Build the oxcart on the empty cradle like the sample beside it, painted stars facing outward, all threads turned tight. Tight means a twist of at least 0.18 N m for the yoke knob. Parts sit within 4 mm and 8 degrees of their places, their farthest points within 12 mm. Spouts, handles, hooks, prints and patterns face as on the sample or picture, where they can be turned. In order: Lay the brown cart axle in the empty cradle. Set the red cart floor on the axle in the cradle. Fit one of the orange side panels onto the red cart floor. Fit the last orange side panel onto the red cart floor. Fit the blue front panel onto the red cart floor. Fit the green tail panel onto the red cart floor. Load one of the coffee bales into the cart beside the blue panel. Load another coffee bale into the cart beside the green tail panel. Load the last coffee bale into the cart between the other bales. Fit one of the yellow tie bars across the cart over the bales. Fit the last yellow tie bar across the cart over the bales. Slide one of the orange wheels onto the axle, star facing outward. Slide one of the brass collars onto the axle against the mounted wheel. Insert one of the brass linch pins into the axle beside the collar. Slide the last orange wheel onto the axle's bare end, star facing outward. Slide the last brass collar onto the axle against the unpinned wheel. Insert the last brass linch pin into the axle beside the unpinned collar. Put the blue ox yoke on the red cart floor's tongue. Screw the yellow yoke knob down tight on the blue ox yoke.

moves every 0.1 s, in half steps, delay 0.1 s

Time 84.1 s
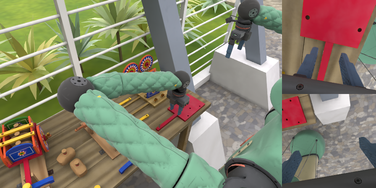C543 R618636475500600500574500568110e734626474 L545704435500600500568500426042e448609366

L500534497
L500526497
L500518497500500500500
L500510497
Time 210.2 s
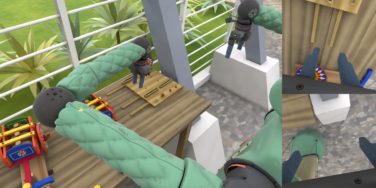C543 R618636475500600500574500568110e734627474 L497671455491599492568500427036e438604347

L588524554504500495500
L588526551504500495500
L591530551507500495500
L585530551507500495500
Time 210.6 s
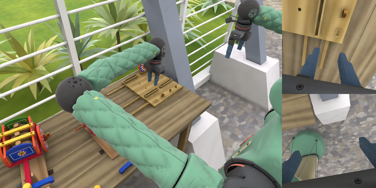C543 R618636475500600500574500568110e734627474 L517678467495600494568500427036e447608365

L586536549505502494500
L585540551505500494500e556530573
L579544546505500497500e555530568
L567544538505500497500
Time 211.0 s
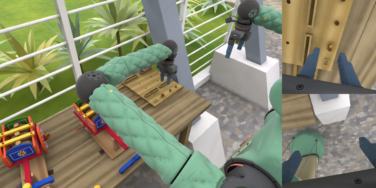C543 R618636475500600500574500568110e734627474 L536686479499600498568499427036e458613380

L543538523
L521528510
L507514501
hold
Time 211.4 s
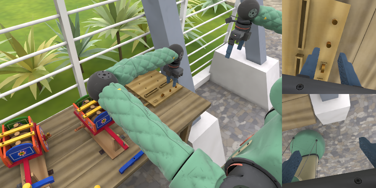C543 R617636475500600500574500568110e734626474 L544695484500600499568500427036e464619388

hold
hold
L498508499
L498520499
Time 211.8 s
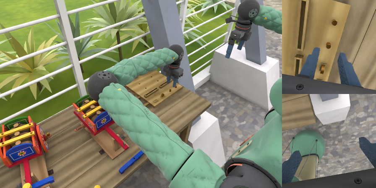C543 R618636475500600500574500568110e734627474 L545695484500600500568500427036e464619388

L497536497
L498544499
L500540497
L501526496
